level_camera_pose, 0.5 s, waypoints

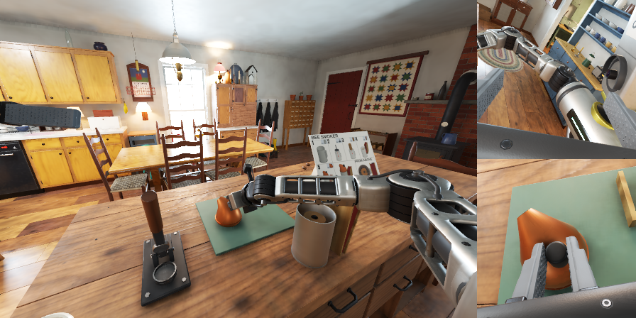R -14 350 540, -41 63 66, 85 0 52, 22. L -192 0 140, 100 7 -3, -1 -32 -95, 110. Base. Camera 442, 0 32 95, 100 0 0
R496587385459563566585500552022 L452500285600507497499468405110 B500500500

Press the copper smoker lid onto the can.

R521547373433563538550501587010
